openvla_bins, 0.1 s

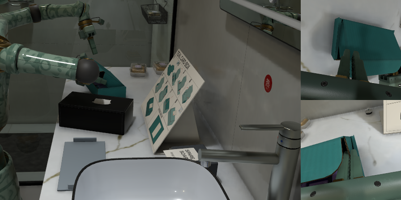R -208 -82 1729, 84 27 47, 35 40 -85, 2. L -270 -234 1897, 30 95 10, 31 1 -95, 6. Base. Camera 658, 5 -93 -37

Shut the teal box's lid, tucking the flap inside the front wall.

128 128 128 128 128 128 0 142 138 118 117 126 133 0 128 128 128
